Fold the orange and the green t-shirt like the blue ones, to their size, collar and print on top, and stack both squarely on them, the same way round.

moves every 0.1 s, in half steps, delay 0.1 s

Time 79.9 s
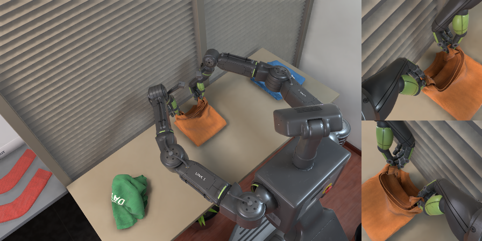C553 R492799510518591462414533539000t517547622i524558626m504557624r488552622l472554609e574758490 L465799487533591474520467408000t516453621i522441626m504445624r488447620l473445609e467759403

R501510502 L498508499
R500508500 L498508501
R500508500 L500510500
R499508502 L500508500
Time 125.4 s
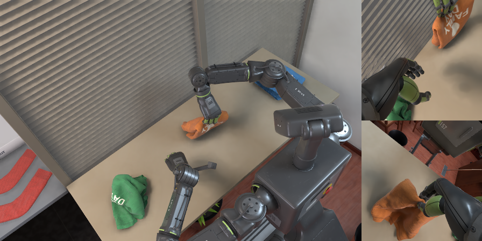C553 R501780467481595523556530423000t515544622i520558625m505556625r488551621l472553609e565739481 L469793411489598513531516407051t515486624i521420625m504420626r487420622l472418609e461759309

R502448501e497454497 L504448501e499454502
R502442499e497452497 L502442501e500452500
R504446499e499452498 L502448499e500454500
R504454499e498456499 L504454499e501456498
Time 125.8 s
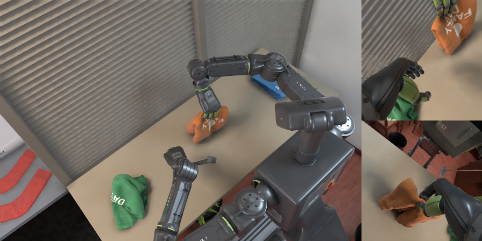C553 R501769467481595523556530423000t515544622i520558625m505556625r488551621l472553609e565729481 L469782411489598514531517407051t515486624i521420625m504420626r487420622l472418609e460749309

R504456499e498458499 L504456499e500456500
R504460499e498458499 L502460499e501458498
R504472501e499466502 L502470499e501464496
Le501482498
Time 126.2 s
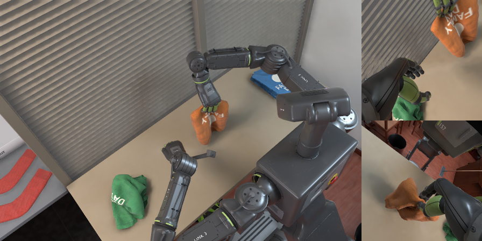C553 R501760467481595523556530423000t515544622i520558625m505556625r488551621l472553609e565720481 L469773411489598513532516407051t515486624i521420625m504420626r487420622l472418609e461740309

R502496499
hold
hold
R504496499
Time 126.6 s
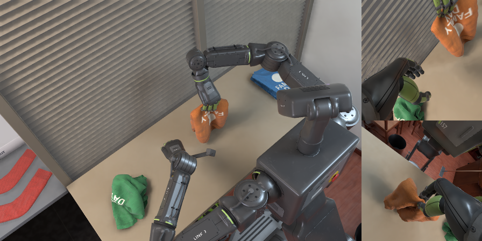C553 R501759467481595523556530423000t515544622i520558625m505556625r488551621l472553609e565718481 L469771411489598513532516407051t515486624i521420625m504420626r487420622l472418609e461737308

hold
hold
hold
hold
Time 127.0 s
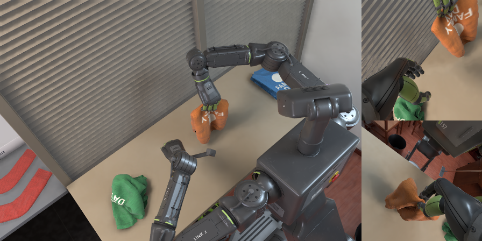C553 R501758467481595523556530423000t515544622i520558625m505556625r488551621l472553609e565718481 L469771411489598514532516407051t515486624i521420625m504420626r487420622l472418609e461737309

hold
hold
hold
hold
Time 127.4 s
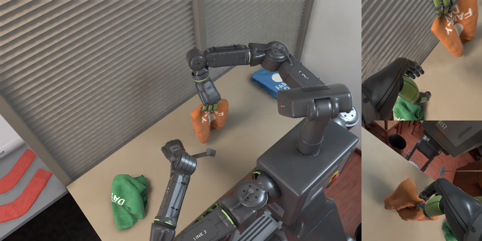C553 R501758467481595523556530423000t515544622i520558625m505556625r488551621l472553609e565718481 L469771411489598514532516407051t515486624i521420625m504420626r487420622l472418609e461737309

hold
hold
hold
hold
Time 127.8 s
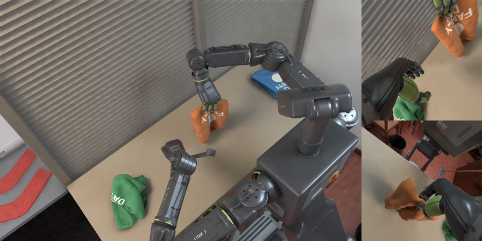C553 R501758467481595523556530423000t515544622i520558625m505556625r488551621l472553609e565718481 L469771411489598514532516407051t515486624i521420625m504420626r487420622l472418609e461737309

hold
hold
hold
hold
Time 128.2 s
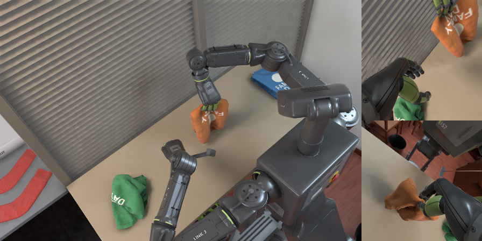C553 R501758467481595523556530423000t515544622i520558625m505556625r488551621l472553609e565718481 L469771411489598514532516407051t515486624i521420625m504420626r487420622l472418609e461737309

hold
hold
B494500500
B481500500
B466500500
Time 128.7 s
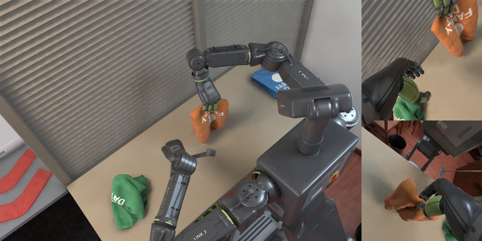C553 R501759467481595523556530423000t515544622i520558625m505556625r488551621l472553609e566718481 L469772411489598513532516407051t515486624i521420625m504420626r487420622l472418609e461737308

B454500500
B445500500
B442500500
B444500500
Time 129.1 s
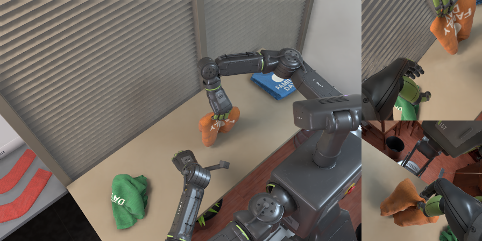C553 R514758452481595523556530423000t515544622i520558625m505556625r488551621l472553609e578717467 L481771396489598514531517407051t515486624i521420625m504420626r487420622l472418609e474737293

R495504509500500500500 B451500500
B463500500
B477500500
hold
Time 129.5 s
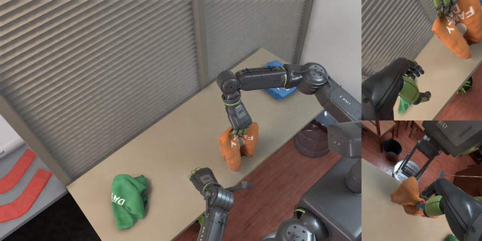C553 R528758434480595524556531423000t515544622i520558625m505556625r488551621l472553609e591718450 L495771379488598514531517407051t515486624i521420625m504420626r487420622l472418609e486737278

hold
hold
hold
R508494494
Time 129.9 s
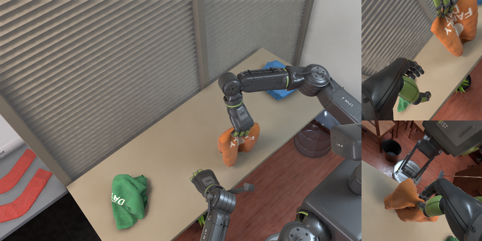C553 R528759435481595524556530423000t515544622i520558625m505556625r488551621l472553609e592718448 L495772379489598513531516406051t515486624i521420625m504420626r487420622l472418609e488737276

L510494493
hold
hold
hold
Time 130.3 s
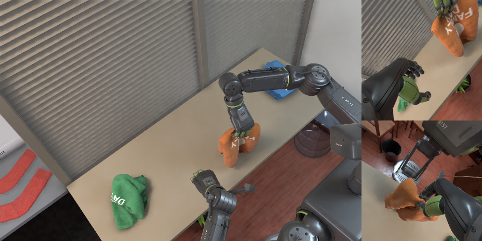C553 R529758434481595524556531423000t515544622i520558625m505556625r488551621l472553609e592717448 L496771378488598514532517407051t515486624i521420625m504420626r487420622l472418609e488737276

hold
R504498499500502500500
R507496498500504500500
R507494498498508501500
